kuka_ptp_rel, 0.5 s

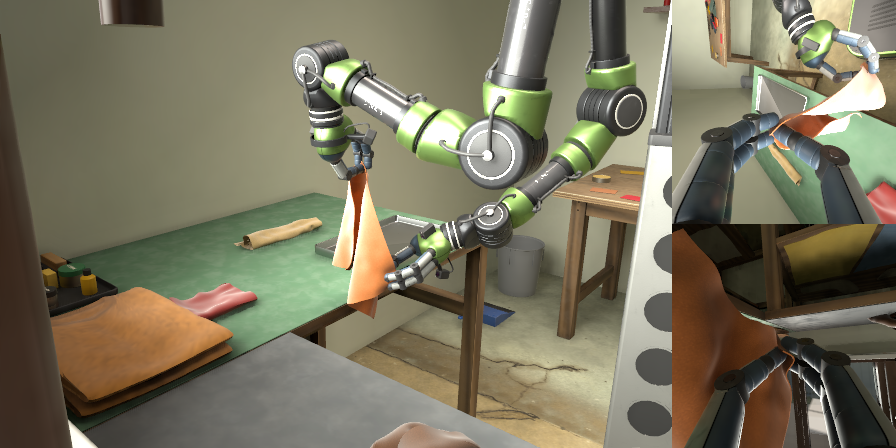R joints -49 -19 76 -114 -30 20, 355 62 80, 42 81 -41, -89 46 0, 0, tips 0 -5 146, 12 5 147, -12 5 147. L joints -7 0 115 9 -115 -84, 431 54 292, -7 -74 -66, 6 66 -75, 0, tips 0 -3 142, 12 -14 145, -12 -16 146. Torso joints 775. Base. Camera -74 1053 534, 46 -83 -30, -87 -48 -1

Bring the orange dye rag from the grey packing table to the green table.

R: PTP_REL {A1 -2.69, A2 -2.55, A3 6.07, A4 13.63, A5 -4.16, A6 -18.39}
L: PTP_REL {A1 2.08, A2 -1.80, A3 1.73, A4 -0.65, A5 0.63, A6 3.19}
